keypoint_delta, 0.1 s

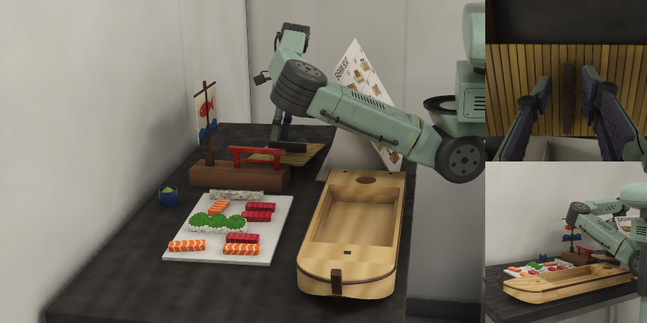R 62 578 1794, -21 97 -8, 29 14 95, 36. Base. Camera 652, -2 34 94, 100 5 0

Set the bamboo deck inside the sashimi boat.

R501508501 B500500500
